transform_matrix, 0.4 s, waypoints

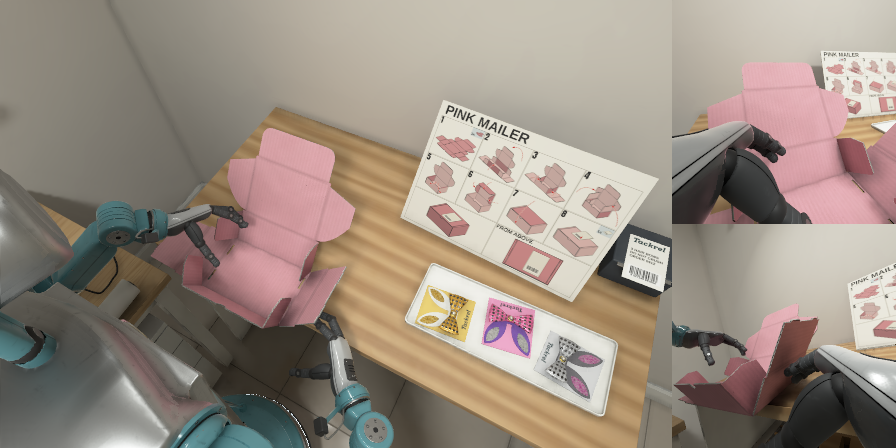R 315 -142 35, 0 91 -41, 94 14 32, 96, tips 15 -12 123, 21 106 124, 4 106 125. L 414 105 103, 5 -67 -74, -100 -3 -4, 91, tips 15 6 125, 21 -100 126, 4 -100 125. Base. Camera 141 -369 873, 46 31 -83, 49 -87 -6
right matrix: -0.354 0.935 0.001 0.315 0.381 0.143 0.913 -0.142 0.854 0.323 -0.407 0.035; gripper: 0.096; thumb: 0.015 -0.012 0.123; index: 0.021 0.106 0.124; middle: 0.004 0.106 0.125
left matrix: -0.009 -0.999 0.049 0.414 -0.741 -0.026 -0.671 0.105 0.672 -0.042 -0.740 0.103; gripper: 0.091; thumb: 0.015 0.006 0.125; index: 0.021 -0.100 0.126; middle: 0.004 -0.100 0.125
base: 0.000 0.000 0.000

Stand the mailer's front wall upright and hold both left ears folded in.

right matrix: -0.354 0.935 0.001 0.315 0.381 0.143 0.913 -0.142 0.854 0.323 -0.407 0.034; middle: 0.004 0.106 0.126
left matrix: 0.002 -0.999 0.053 0.406 -0.946 -0.020 -0.324 0.082 0.324 -0.049 -0.945 0.055; gripper: 0.090; index: 0.021 -0.099 0.126; middle: 0.004 -0.099 0.126
